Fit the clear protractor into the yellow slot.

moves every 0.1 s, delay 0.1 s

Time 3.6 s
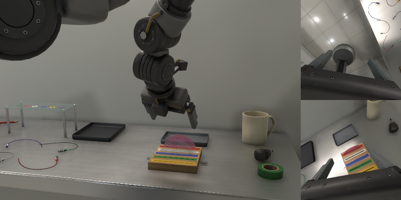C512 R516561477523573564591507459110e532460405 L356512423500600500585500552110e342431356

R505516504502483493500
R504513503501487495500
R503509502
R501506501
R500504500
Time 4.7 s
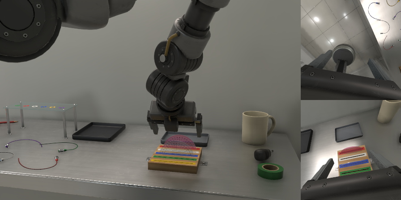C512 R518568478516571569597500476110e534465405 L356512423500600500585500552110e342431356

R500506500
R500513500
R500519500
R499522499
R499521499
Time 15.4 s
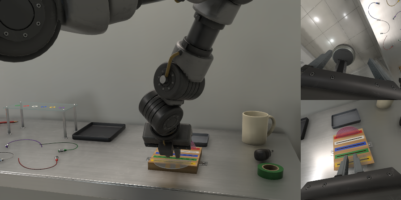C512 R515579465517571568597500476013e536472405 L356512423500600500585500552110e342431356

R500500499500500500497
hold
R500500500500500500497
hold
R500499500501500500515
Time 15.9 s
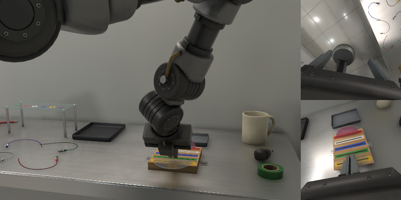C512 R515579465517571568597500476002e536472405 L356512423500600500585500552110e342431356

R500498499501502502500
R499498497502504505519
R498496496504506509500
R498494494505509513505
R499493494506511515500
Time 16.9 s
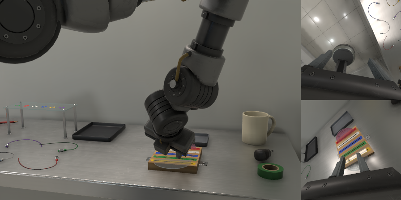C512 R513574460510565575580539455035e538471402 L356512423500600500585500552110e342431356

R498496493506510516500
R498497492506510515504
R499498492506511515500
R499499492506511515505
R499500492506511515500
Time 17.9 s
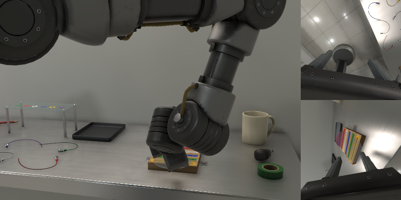C512 R512574452508552585525582448058e541489402 L356512423500600500585500552110e342431356

R500505498504507510500
R500503500502503505500
R500501500502502502500
R500501500501502502500
R500502500501502503500
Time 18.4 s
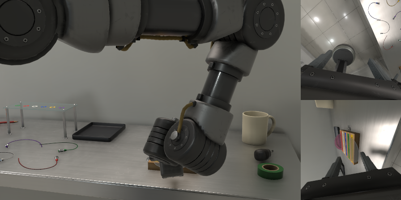C512 R513576452509548587509587451058e541495402 L356512423500600500585500552110e342431356

R500501501501502503500
R500501500501502503500
R500500500501502502500
R500501499501502502500e501504498
R500501500501502503500e501504497
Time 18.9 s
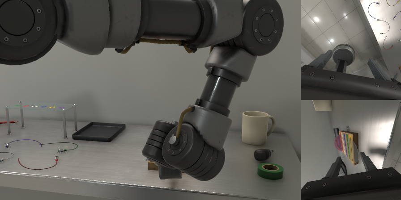C512 R513577452510547587503588452058e541497402 L356512423500600500585500552110e342431356

R499501501502502503500e501504497
R500502500501502503500e500504498
R500502501501502504500e499503500
R501501501501502504500e499501500
Re500501500
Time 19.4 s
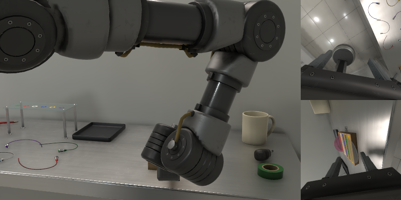C512 R513578452510546588495589454058e541499401 L356512423500600500585500552110e342431356

Re500502499
Re500500499
Re500500500
Re500500500
Re500500500
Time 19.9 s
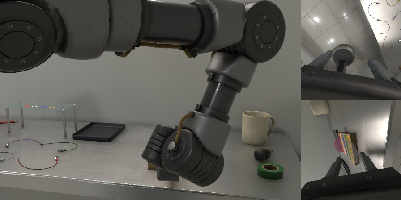C512 R513578452510546588494589454058e541499401 L356512423500600500585500552110e342431356

Re500500500
Re500500500
Re500502499
hold
hold
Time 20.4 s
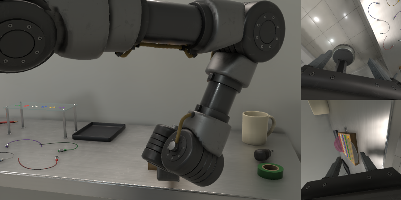C512 R513578452510546588494589454058e541499401 L356512423500600500585500552110e342431356

hold
R500500502
R501500504
R501500505
R501500505
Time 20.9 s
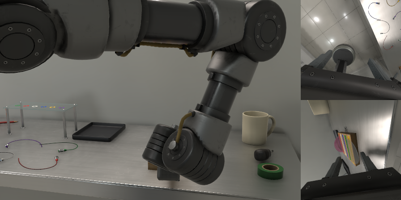C512 R513578454510546588494589454058e542498401 L356512423500600500585500552110e342431356

R501501506
R501500506
R500500506
R500500505
R500501505
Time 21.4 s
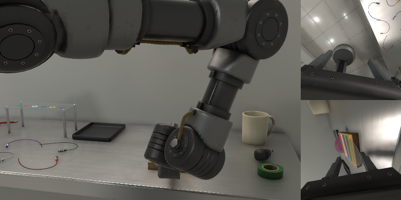C512 R514578457510546588494589454058e542497400 L356512423500600500585500552110e342431356

R501501505
R500500504
hold
R500500500
hold
hold
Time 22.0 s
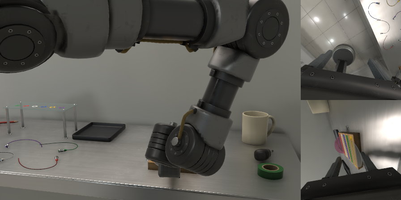C512 R514579459510546588494589454058e542496400 L356512423500600500585500552110e342431356

R500500499500500500460
R500499499500500500460
R499499500500500500460
R499500500500500500460
R500500500500500500471
hold
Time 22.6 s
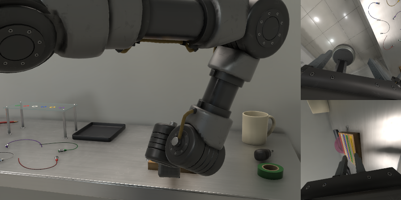C512 R514579458510546588494589454008e542496400 L356512423500600500585500552110e342431356

hold
hold
hold
hold
R499499500498500501500
R499497501494500501500
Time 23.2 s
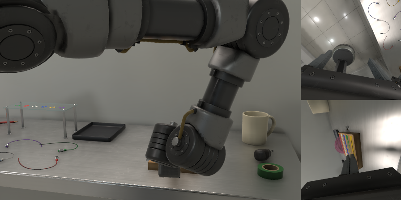C512 R514578459510547588493588454000e542495399 L356512423500600500585500552110e342431356

R499494502490501502500
R499492502487501503500
R499491502485501503500e504458481
R500490502484501502500e499460489
R501491502483501502500e495466496
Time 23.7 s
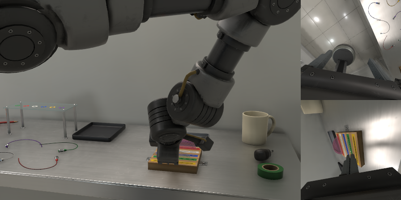C512 R513575460509565575489576436000e545477391 L356512423500600500585500552110e342431356

R502491502481502503500
R502492501480502503500
R502492501480502503500
R502493500480502503500
R502495499480502503500
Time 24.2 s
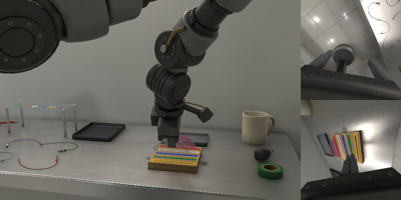C512 R514570461507587549483550415000e543469392 L356512423500600500585500552110e342431356

R501497500481502503500
R501499500481502503500
R501500500481502503500
R501501501481502503500
R501503502482502503500
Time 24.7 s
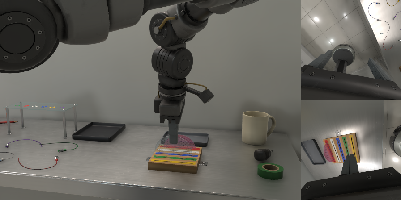C512 R515569462503598518478518404000e540477400 L356512423500600500585500552110e342431356

R500505502484501503500
R500506501488501502500
R500504499493500501500
R500503499e497508504
R500502499
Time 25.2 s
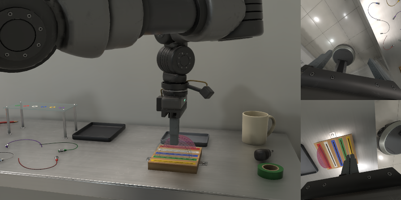C512 R515571462499600499476499403000e537490408 L356512424500600500585500552110e342431356

hold
hold
R500500501
hold
hold
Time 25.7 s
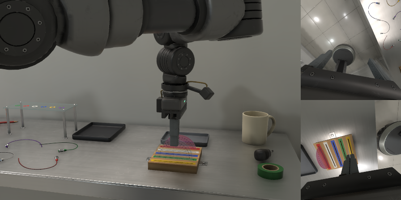C512 R515572462499600499476499403000e537490408 L356512423500600500585500552110e342431356

R499500499
R499502499
R499503499
R499504499
R500503499
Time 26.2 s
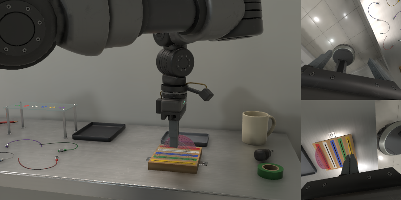C512 R515573462499600500476499403000e537490408 L356512423500600500585500552110e342431356

R500503500
R500502500
R500503500
R500503500
R500504500
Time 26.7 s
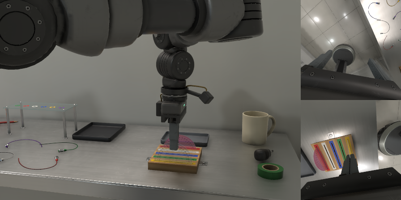C512 R515574462499600499476499403000e537491408 L356512423500600500585500552110e342431356

R500505500
R500505500
R499505500
R500505500
R500505500
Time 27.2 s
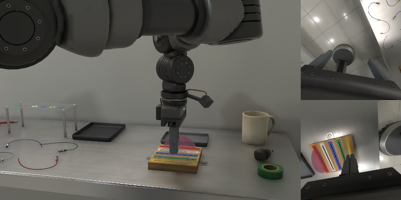C512 R515577462499600499476499403000e537492408 L356512423500600500585500552110e342431356

hold
hold
hold
R500500500
hold
hold
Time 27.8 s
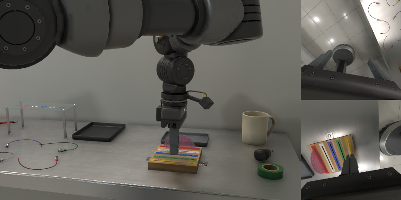C512 R515577462499600499476499403000e537492408 L356512423500600500585500552110e342431356

hold
hold
R500500500500500500518
hold
hold
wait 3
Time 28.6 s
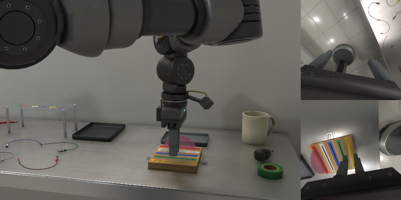C512 R515577462499600499476499403018e537492408 L356512423500600500585500552110e342431356

R500497500
R499492500
R499481500
R500467499e501482497
R500457499e500466496
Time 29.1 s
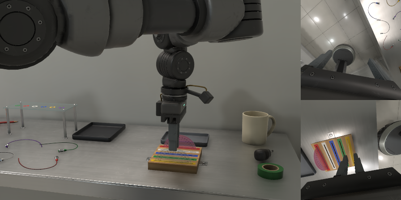C512 R515570462499600500476499403018e537488408 L356512423500600500585500552110e342431356

R500455499e497457496
R499462500e494460498
R499473500500500500500e495471498
R500486500e497484498
R500495500
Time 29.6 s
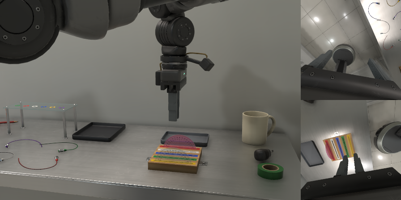C512 R515553462499600500476500403018e535471406 L356512423500600500585500552110e342431356

hold
hold
hold
hold
hold
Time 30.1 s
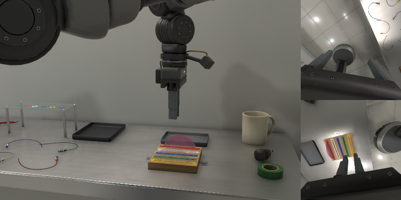C512 R515553462499600500476500403018e535471406 L356512423500600500585500552110e342431356

hold
hold
hold
hold
hold
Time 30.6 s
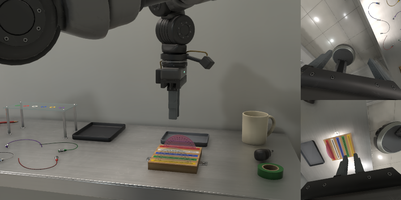C512 R515553462499600500476499403018e535471406 L356512423500600500585500552110e342431356

done
